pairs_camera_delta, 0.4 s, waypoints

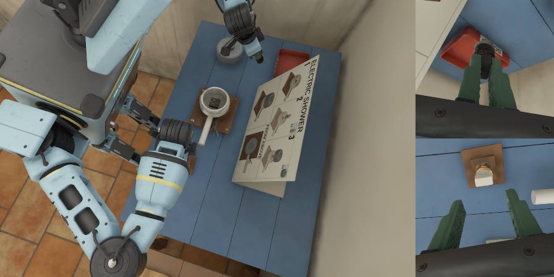R -75 59 828, 2 35 94, 16 -93 34, 49. L 177 -306 903, 43 18 88, -29 -90 32, 11. Base. Camera 920, -1 -34 -94

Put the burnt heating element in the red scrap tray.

R: position x=+1 y=+0 z=+3 rotation rx=+0.1 ry=+1.3 rz=+3.8 | L: position x=+89 y=-26 z=+46 rotation rx=+0.3 ry=+21.7 rz=+20.5 grip=-11 | base forward=+0 left=+0 turn_left=+0.0
